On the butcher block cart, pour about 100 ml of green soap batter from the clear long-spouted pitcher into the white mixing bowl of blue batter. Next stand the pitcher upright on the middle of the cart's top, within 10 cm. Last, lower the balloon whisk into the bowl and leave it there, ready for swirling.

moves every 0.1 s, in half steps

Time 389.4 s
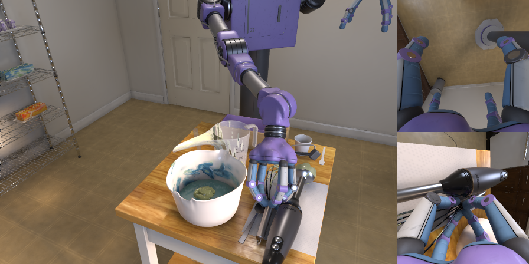C531 R540649402486579441405473487015t500477676i513499671m499511670r483506673 L674571587500600500402500478196t500610679i610500679m500390679r390500679

R509470516500500513500
R509454510500502513500
R509446503t500512493i494501496m500495497r513492492
R506436494499500502500t500510494i496501498m500497499r512491494
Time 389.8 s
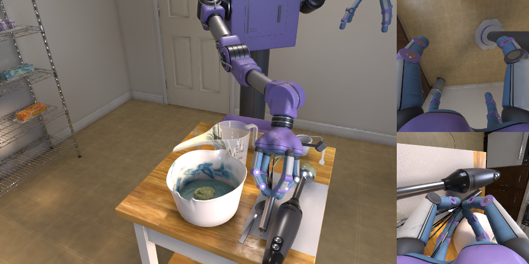C531 R542640405479578441407464487013t500478676i512499671m500511670r483506673 L674571587500600500402500478196t500610679i610500679m500390679r390500679

R502442490499500497500t500512493i494501497m500495497r514491492
R499460491500500494500t500514492i492501495m500491494r516491490
R496476492
R499492497
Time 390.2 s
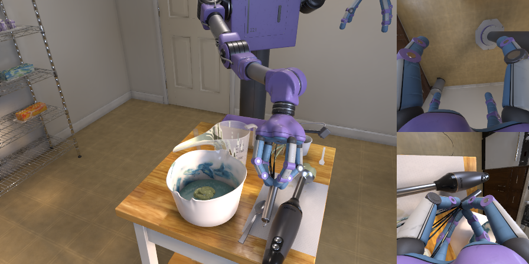C531 R542631403481578440407467487013t500478676i511499671m499511670r483506674 L674571587500600500402500478196t500610679i610500679m500390679r390500679

hold
hold
R498482499500498500500
R496460499498496499500
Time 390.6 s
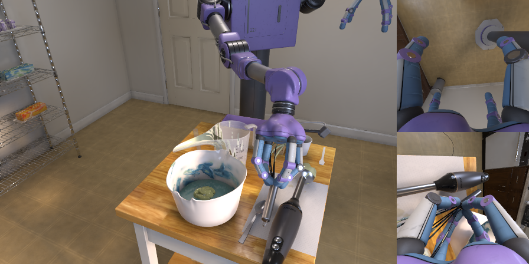C531 R542631403481578440407467486013t500478676i511499671m499510670r483506674 L674571587500600500402500478196t500610679i610500679m500390679r390500679

R482438496494494498500i493502496r517490490
R463430495492494497500
R439428491491494497500
R422434487491494497500
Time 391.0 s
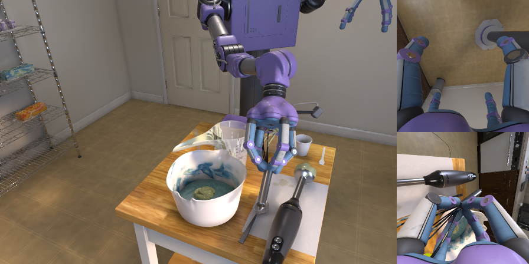C531 R537618402485576436407468484013t500478676i511499671m499510670r483506674 L674571587500600500402500478196t500610679i610500679m500390679r390500679

R409448486490496498500
R404460484487500502500
R402470484481504506500
R402476482477506511500
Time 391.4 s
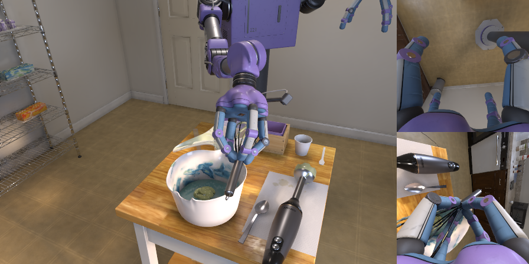C531 R515606398485568428407466486013t500478676i511499671m499510670r483506674 L674571587499600500402499478196t500610679i610500679m500390679r390500679

R406482477472510513500t500514491i494503497r517489489
R413490475471514515500
R428506480470516517500
R446518489470518517500
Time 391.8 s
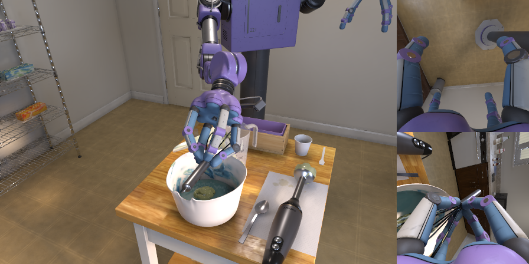C531 R496603393472551419411455502013t500478676i511499671m499510670r483506674 L674571587500600500402500478196t500610679i610500679m500390679r390500679

R465538502473516516500
R484550509477514515500
R496552511483510511500
R504540508489504507500
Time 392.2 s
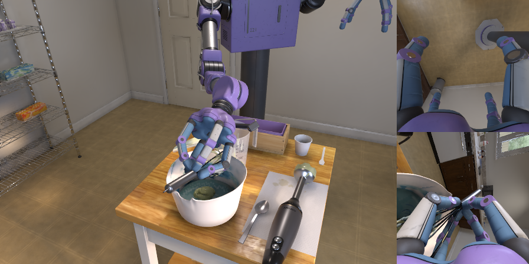C531 R490612394460535415417448518013t500478676i511499671m499510670r483506674 L674571587500600500402500478196t500610679i610500679m500390679r390500679

R502522505
R501508503499502502500
Ri495503497r518488488
hold
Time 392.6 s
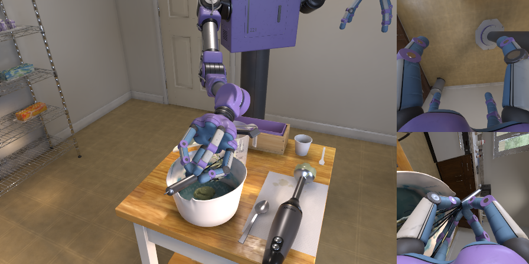C531 R491614394458532415418447520013t500478676i511499671m499510670r483506674 L674571587500600500402500478196t500610679i610500679m500390679r390500679

R500504500
R501516498
R501528498
R500536500500498500500
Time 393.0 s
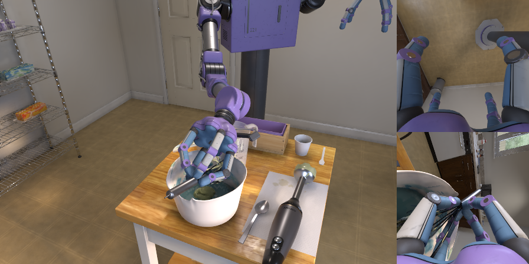C531 R491617394458532415418447520013t500478676i511499671m499510670r483506674 L674571587500600500402500478196t500610679i610500679m500390679r390500679

R502534501t499515491i496504498m501492495r518487488
R502528501501500503500
R502522501
R500518500500500500500
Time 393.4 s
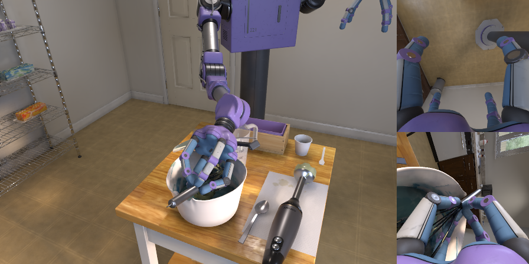C531 R491624394458532415418446520013t500478676i512500671m499510670r483506674 L674571587500600500402500478196t500610679i610500679m500390679r390500679

R499518502
hold
R503506499
hold
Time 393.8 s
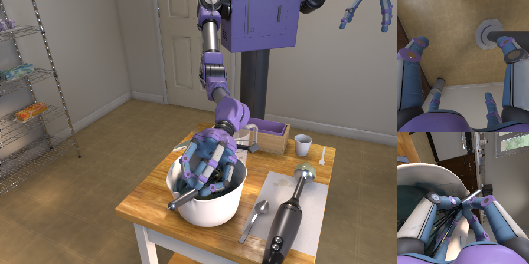C531 R491626394458532415418446520013t500478676i512500671m499510670r483506674 L674571587500600500402500478196t500610679i610500679m500390679r390500679

hold
R500504500503498499500
R500506500505498498500
R500508500505500498500
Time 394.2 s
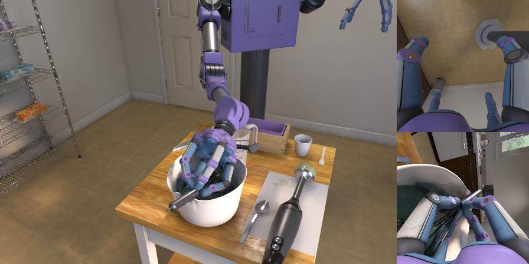C531 R491626394459533415418447519013t500478676i512500671m499510670r483506674 L674571587500600500402500478196t500610679i610500679m500390679r390500679

R499510497505500498500t499511493i497502499m500494496r514495491
R499512497t500504498i499501500m500498499r505496498
R498510499t500499500i501500500m500501500r499500500
Rt500497500i502500499m500503500r497499500
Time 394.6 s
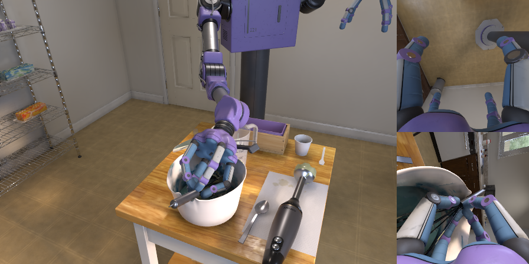C531 R491627394460535416417447518015t500476676i514500672m500511670r482506675 L674571587500600500402500478196t500610679i610500679m500390679r390500679

Rt500496500i504500500m500505501r495499500
Rt500488501i518500504m500520506r485496502
Rt500486502i523500506m500520507r481495504
Rt500492502i517500506m500518507r486496504
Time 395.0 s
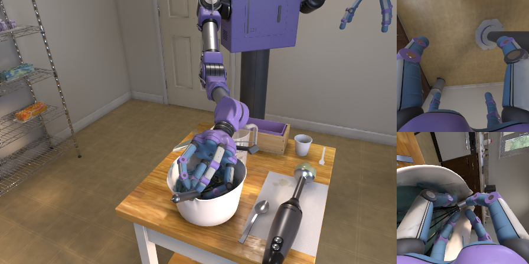C531 R491628394460536416417447517041t500465677i528500675m500526674r470503676 L674571587500600500402500478196t500610679i610500679m500390679r390500679

Rm500510504r494497502
Ri503500502m500506502
hold
hold
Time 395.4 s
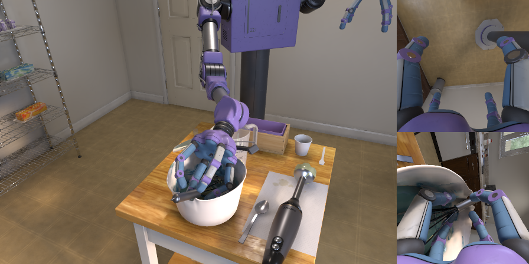C531 R491628394460536416417447517054t500463679i537500679m500536678r463500678 L674571587500600500402500478196t500610679i610500679m500390679r390500679

hold
R500486500t500488500i513500500m500513500r487500500
R500472500t500482500i518500500m500518500r482500500
R499458502
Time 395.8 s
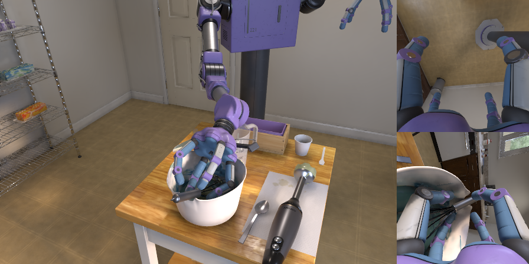C531 R491625394460536416417447517073t500453679i546500679m500546678r454500678 L674571587500600500402500478196t500610679i610500679m500390679r390500679

R501452503
R502446505t500498500
R504442506
R506430513
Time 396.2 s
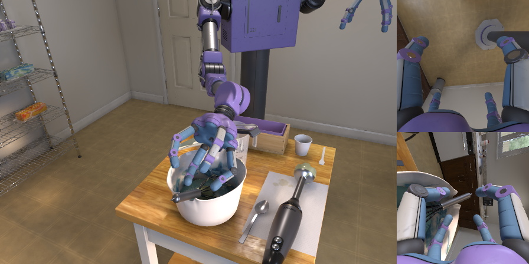C531 R492614395460536416417447517090t500445679i554500679m500554678r446500678 L674571587500600500402500478196t500610679i610500679m500390679r390500679

R508416518
R513408528
R517408534
R518420538
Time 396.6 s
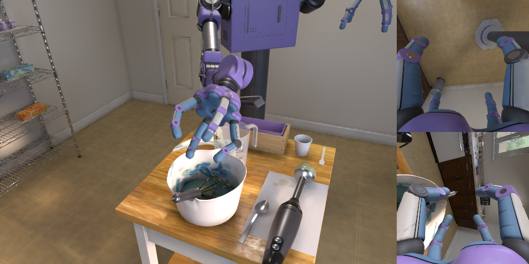C531 R494595401460536416417447517090t500445679i554500679m500555678r445500678 L674571587500600500402500478196t500610679i610500679m500390679r390500679

R519432537
R515454529
R510472519
R505490510
